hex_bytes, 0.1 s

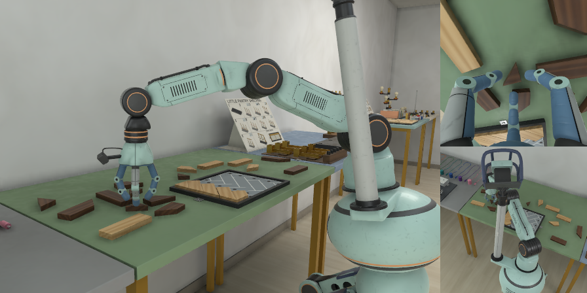R -215 294 896, -1 100 0, -17 0 99, 45, tips 0 -31 147, 27 15 147, -26 15 146. Base. Camera 1130, 0 17 99, 100 -2 0

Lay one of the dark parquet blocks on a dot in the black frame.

7FB80B81C8007FE7E4BEC800800800800800800800800800800800800
